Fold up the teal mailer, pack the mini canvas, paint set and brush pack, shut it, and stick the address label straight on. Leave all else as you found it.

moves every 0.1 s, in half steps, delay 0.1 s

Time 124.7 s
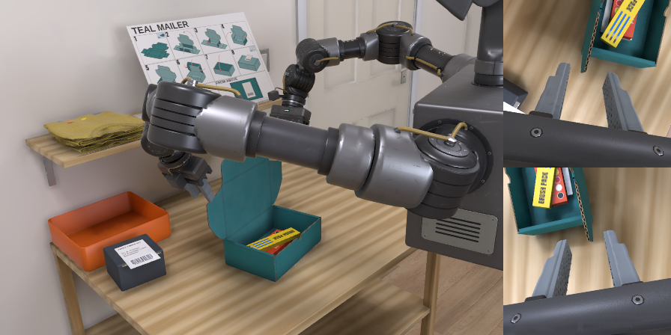C521 R515619590472587458417501556035e598549613 L467619519529587541583499444036e475545433

hold
R494520490 L506520509500502500500
R485540480 L511540521
R481554473 L516556528500504500500
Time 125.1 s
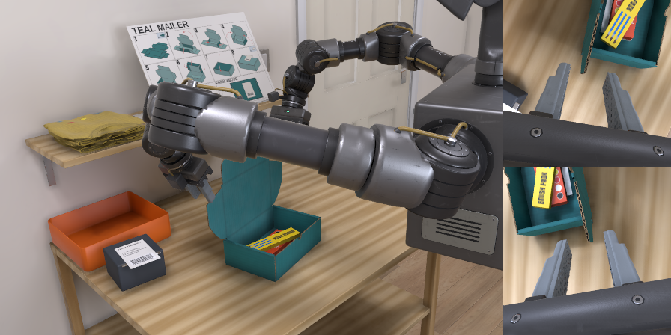C521 R515621588473587458417501556035e598549613 L468620520529587541582499443036e475546433

R481552475500502500500 L514554529500504500500
R489534483 L509536518
R496514491
hold
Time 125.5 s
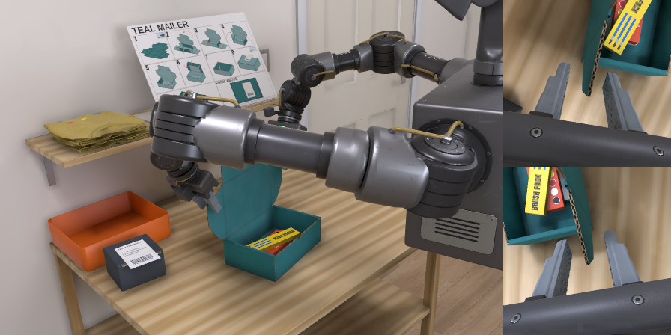C521 R512629584472587458418501557035e594555613 L470629524530587540581499442036e475551439

R502500499500500500465 L501498497500500500464
hold
hold
hold
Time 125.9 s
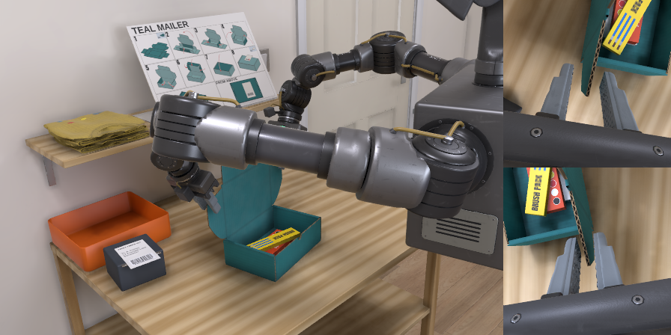C521 R512629584472587458418501557003e594555612 L470629524530587540581499442015e475552439

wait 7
L500498500
hold
hold
R507500495500520500500
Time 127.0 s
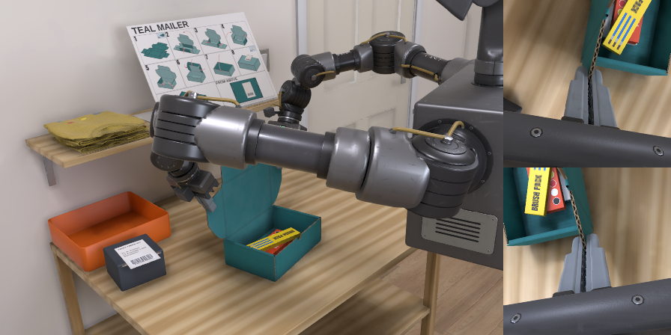C521 R512629584472587458418501557002e594555612 L470629524530587540581499442002e475552439

R513500488502542499500 L502500499
R520502479502570499500 L503502501
R521502472500592500500 L503504501
R518504465499606498500e514506507
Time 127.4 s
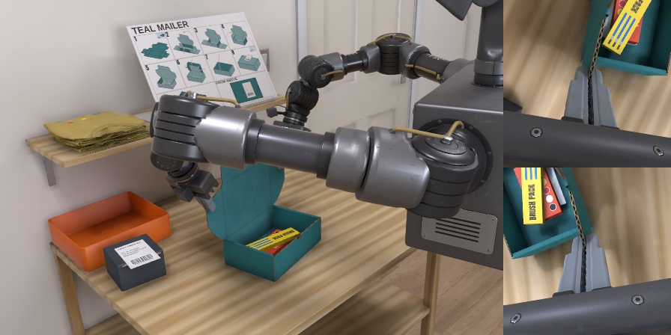C521 R514629582461587470439500580002e602558617 L470629524530587540581499442002e475552439

R512506461499612498500e471496486
R502506458499610498500 L500506500
R496506458499606498500
R490506459498600496500e368448403
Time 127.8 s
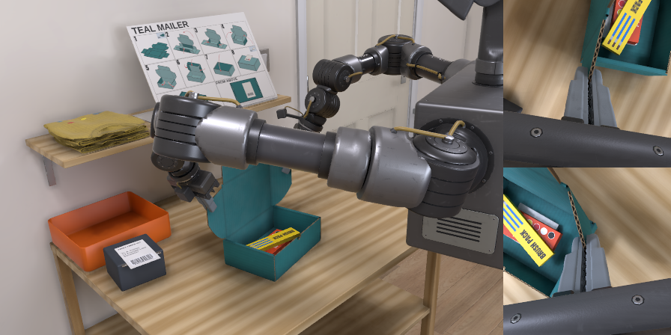C521 R517629576450587499499500600002e597557615 L470629524530586541581500441002e475552438

R484506461498598496500e365420376
R483506468498586496500e385410367
R485506478499564498500e420430388
R490506487499538498500e455458428
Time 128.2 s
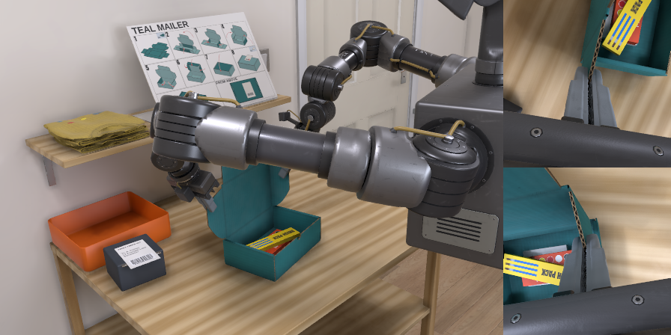C521 R514629569461587531563500577002e571541589 L470629524530586541581500441002e475552439

R494506496499516498500
R498504501499498498522
R502502506499478498500
R509496511497456499538
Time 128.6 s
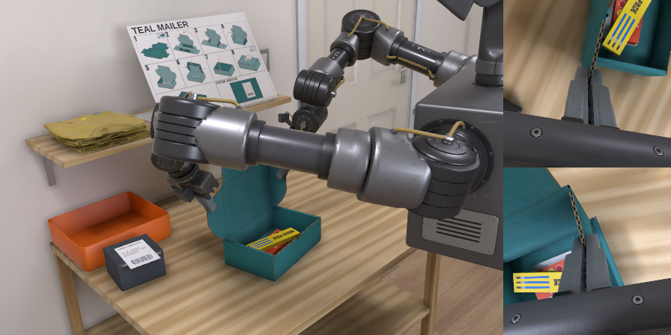C521 R514629568465587535570500571013e570539587 L470629524530586541581500441002e475552438

R516488519497436499500
R527472524498426501514
R539450521499428503500
R539442521487452499500e614482572
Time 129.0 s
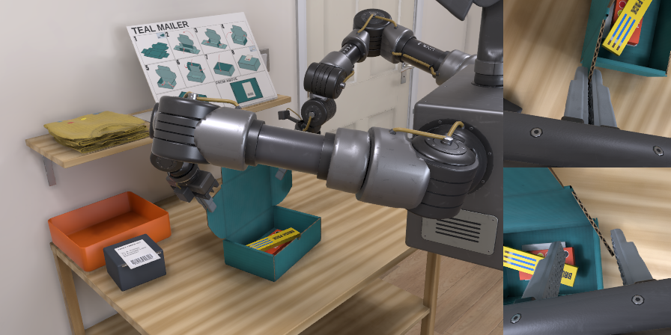C521 R517626572454587518537500593049e587539603 L470629524530586541581499442002e475552438

R526456522462500487500
R509476527440542475504
R499492530429564469500
R497502534426568467500
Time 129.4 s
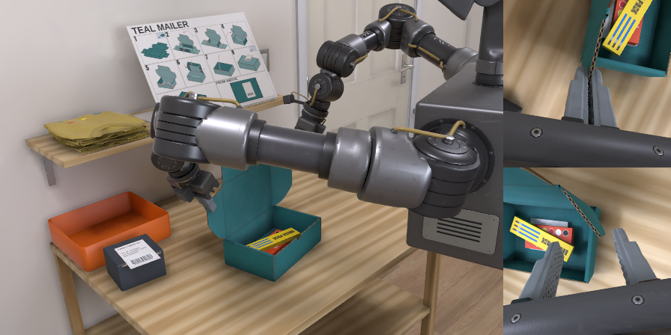C521 R522618576462592496540521589053e599539611 L470629524530586541581500442002e475552438

R495510535426568467500
R489516531427568469504
R483522526427566469500
R479526524429566469500
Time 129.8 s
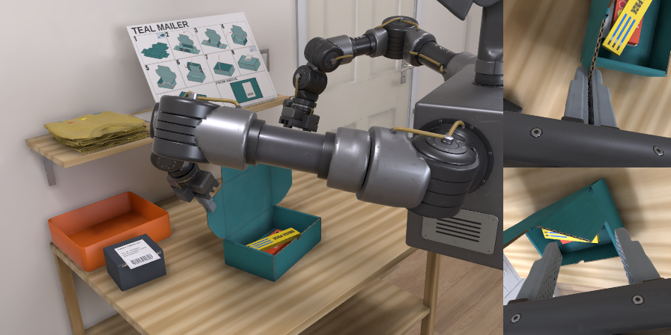C521 R521620581472591469575541552057e601547614 L470629524530586541581499442002e475552438

R479528522429566469500
R479530517429566469504
R483532516427568469500
R486528514440556475500
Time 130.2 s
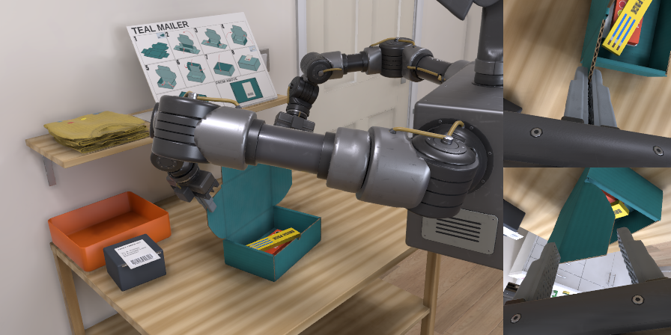C521 R516625585468573439594532489061e603567618 L470629524530586541581499442002e475552439

R493518509464534486500
hold
hold
hold
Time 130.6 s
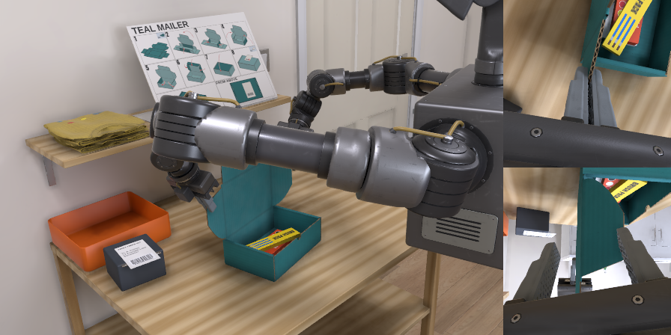C521 R515628587461562432591519464061e605574619 L470629524530586541581499442002e475552439

R494514502474524489500
R491524506452544478500
R494526507455540480500
hold
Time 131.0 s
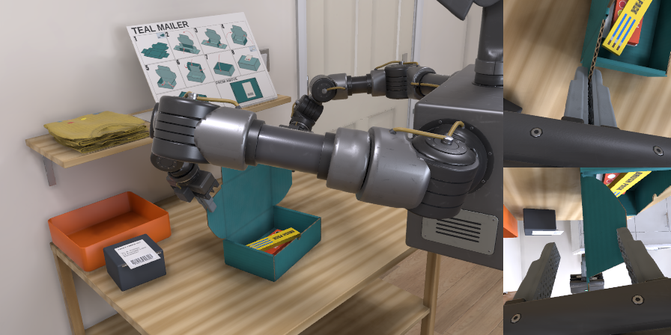C521 R514631587454553429585503447061e610583620 L470629524530586541581499442002e475552439

hold
hold
R500500500
R496500491500502500500
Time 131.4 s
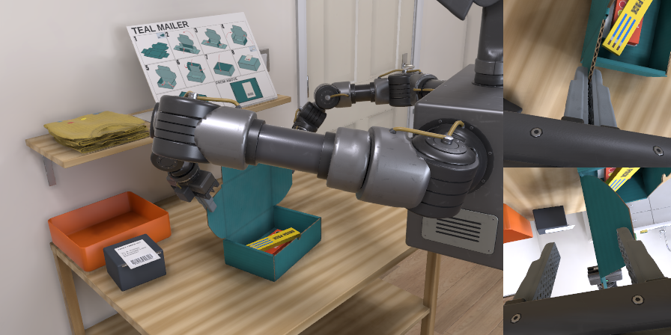C521 R514632587452550428582499443061e610584620 L470629524530586541581499442002e475552439

R488500475
R480500456500502500504e494508496
R478500451e490504496
R480500450e489510494
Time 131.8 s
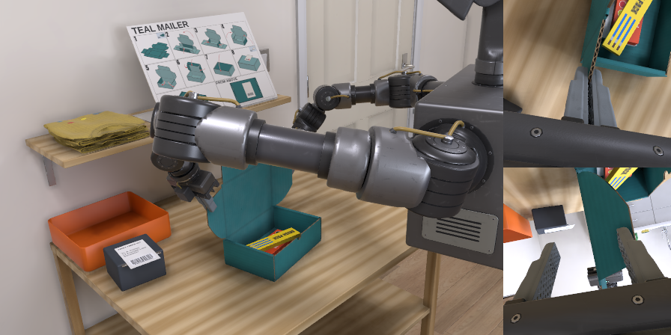C521 R512632582451550429582499443062e609585619 L470629524530586541581499442002e475552439

R480500450500500500495e488510492
R479500453500500500479e483514490
R478500457e481510490
R475500460500500500485e480506489
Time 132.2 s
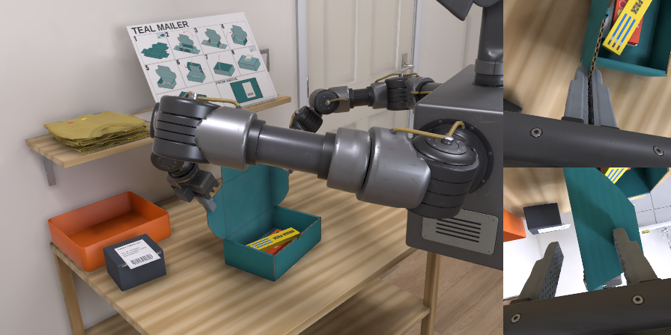C521 R509632575451550429582499443047e607587618 L470629524530586541581499442002e475552438

R474500467e476508488
R472500475500500500488e478502488
R475502480e476504488
R478502488500500500490
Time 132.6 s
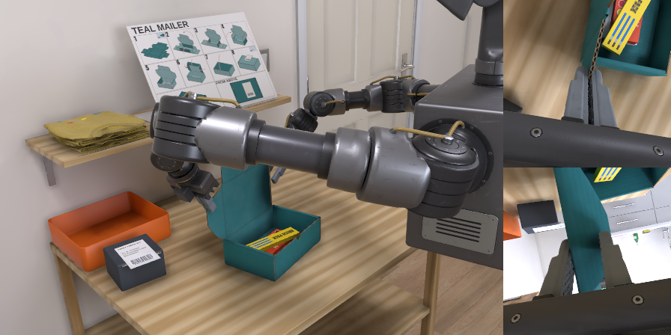C521 R504632568451550429582499443020e601588615 L470629524530586541581499442002e475552438

R484500493500500500480
R490500497
R493500499
hold
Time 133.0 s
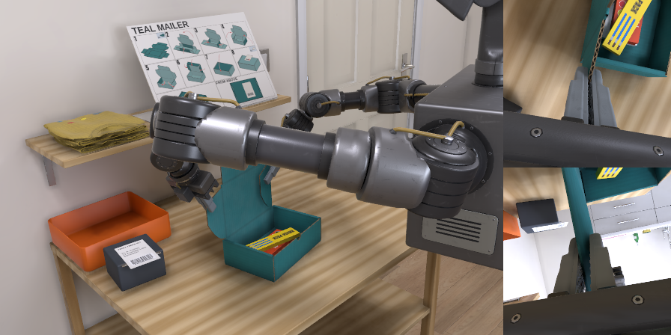C521 R501632567451550429582499443008e599588615 L470629524530586541581499442002e475552438

hold
hold
R497500497501502502500 L510504498498480501500
R498500496 L518502497499458503500e493504455
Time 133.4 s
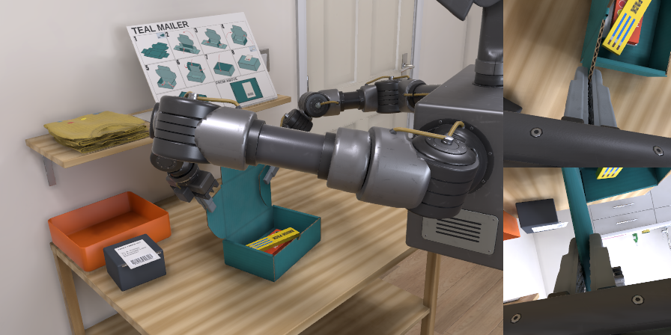C521 R501632567452550428582499443008e599588614 L470629524530586541581499442002e475552438

L529502492499428503500e491508437
R498500494501502502500 L538502493500408500500e495506450
L545502499500394500500
L545504505499388498500
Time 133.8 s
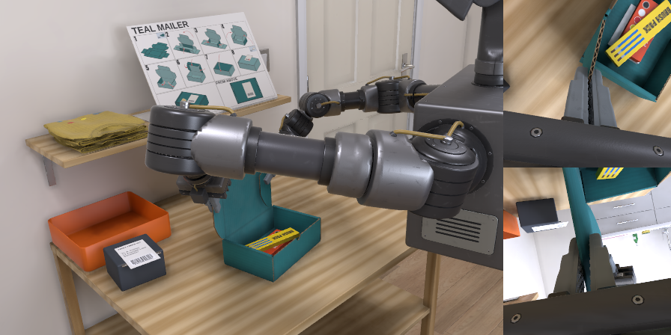C521 R501632567451550429582500443008e600588615 L474629523510587549598501479002e473553428

L544504512499392498500
R499500498501502502500 L542504518502398499500
R503502497502502506500 L540506518503404503500
R506502493506502510500 L540506518509410505500
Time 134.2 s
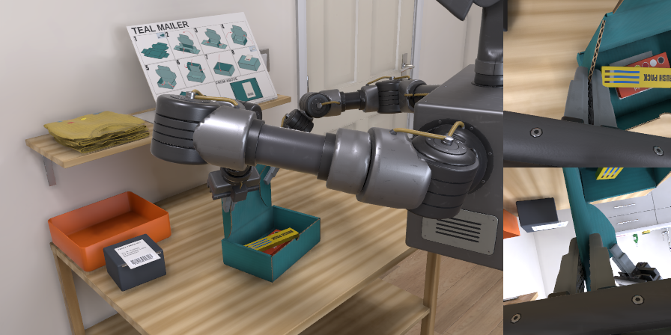C521 R501632567451550429582501443008e600588615 L482629524471586543583501555002e477548446

R511502489511502517500 L541510516513418512510e579454667
R520504485517502526500 L541516505521438520500e598448661
R528508480523502536500 L541524494527460528500e612456653
R533514476529502544500 L541532483526482526500e610480632
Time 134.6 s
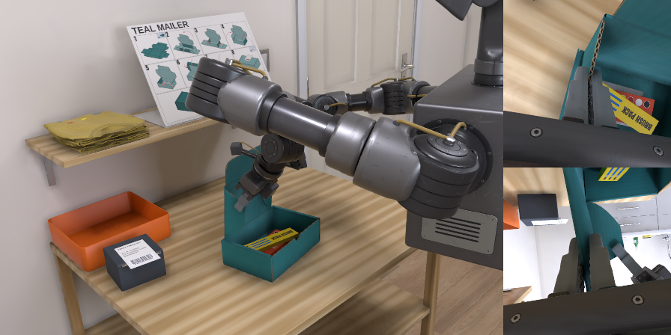C521 R504632565444550434581516444008e608591617 L489631526445577531547498588012e494540476

R537520474533500549500 L538538478524496521500e606500617
R537524474533500549500 L534542477516504508500e582508583
R535528475532500547500 L530544479511506500500e561518559
R530528479530500542500 L523540482506504498500
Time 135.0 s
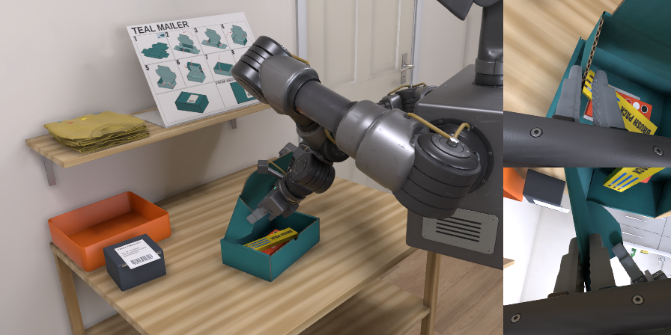C521 R511635560429543444570552451008e621599619 L496638522436566539545491589012e510541493

R524526484524500533500 L519532484504504498512
R513516490515500520500 L517510484500506500500
L522488480496508502516
L533466474493508505500
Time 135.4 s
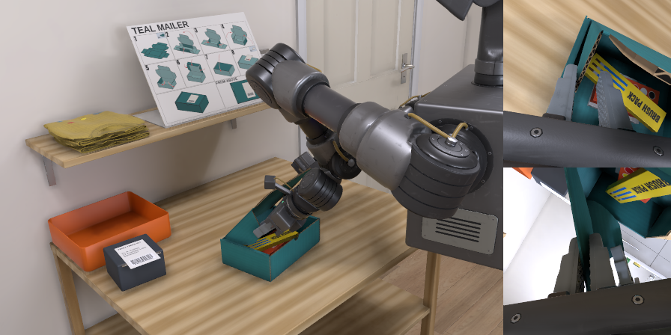C521 R514639557421536449558571460008e626604618 L499643519438566543548489587030e514544497

R501504502 L535452464494502502479e561452523
L519440451495488493500e534422488
L496434443497472482500e483396438
L480428446499460472500
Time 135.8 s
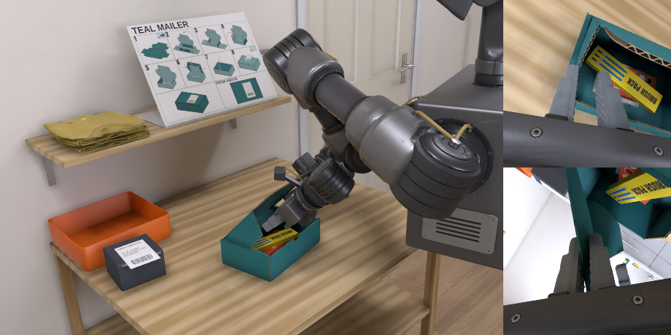C521 R514639557421535450558571459008e626604618 L504633512438568539546491588009e520531496

L477422460499452466500
L485416489499446461500
L496418523499442460500
L508434557499438455500
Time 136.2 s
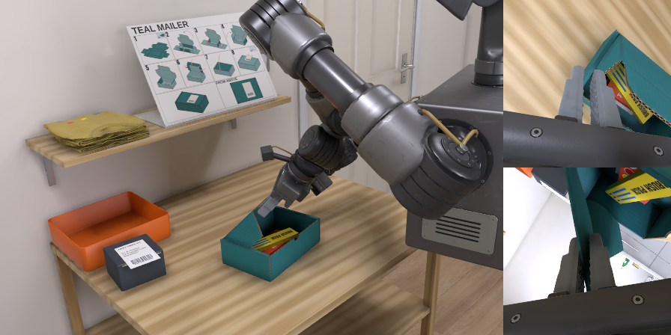C521 R514639557421536450558571460008e626604618 L501621505442578523519486597009e511515477

L517458579500436452519
L524482590500434452500
L523498583500440457500e502532538
L516504554499460472500
